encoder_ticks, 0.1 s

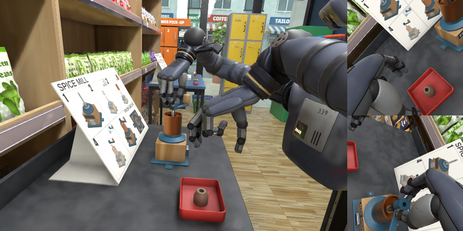R joints 106 54 -79 114 96 -73 21, 484 -140 1030, 0 0 -100, 73 68 0, 15, tips 15 30 125, 24 59 125, 6 61 125, -10 43 56, -22 42 51. L joints 103 46 -73 134 -99 88 -112, 405 97 1004, 0 0 -100, -93 36 0, 71, tips 15 -3 125, 23 -89 125, 6 -90 126, -10 -40 66, -21 -39 60. Torso joints 564. Base. Camera 539 512 1198, -8 -95 -31, -100 7 4
3254,2657,1148,3343,3140,1220,2292,15,15,30,125,24,59,125,6,61,125,-10,43,56,-22,42,51,3225,2576,1215,3575,918,3053,770,71,15,-3,125,23,-89,125,6,-90,126,-10,-40,66,-21,-39,60,564,0,0,2048

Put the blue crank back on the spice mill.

3250,2662,1142,3354,3119,1223,2322,0,19,59,113,22,47,120,5,47,118,-10,43,56,-22,42,51,3225,2574,1214,3574,917,3053,771,71,15,-4,125,23,-89,125,6,-90,126,-10,-40,66,-21,-39,59,564,0,0,2048
